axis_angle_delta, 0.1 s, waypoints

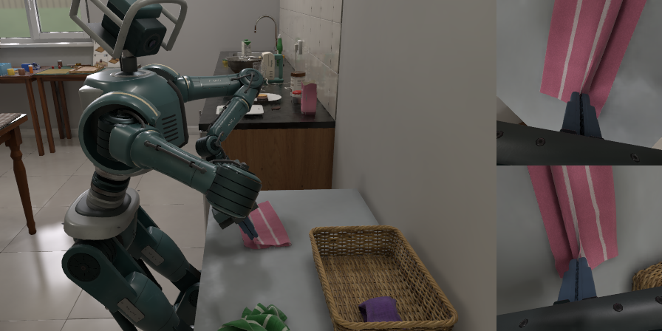R 337 -100 796, 48 12 -87, 86 16 49, 1. L 311 114 794, 48 1 -88, -86 -19 -47, 2. Base. Camera 318 -1151 1395, 1 93 -36, 100 -1 -1

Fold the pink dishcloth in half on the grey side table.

right position: -0.6 -0.2 -1.4; rotation: 0.10 -0.99 0.06 2.8; gripper: 1.4
left position: -0.5 -0.1 -1.1; rotation: 0.16 -0.98 0.12 2.8; gripper: 1.4
base: 0.0 0.0 0.0
